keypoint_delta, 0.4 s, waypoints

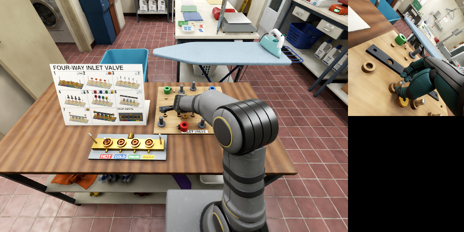R 27 571 528, 0 99 10, 7 -10 99, 22, tips 13 22 104, 20 57 105, 5 56 105. Base. Camera 1481, 0 76 65, 100 0 0

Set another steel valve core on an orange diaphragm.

R501506499499500514498502491t500506500i500494500m500493500 B500500500
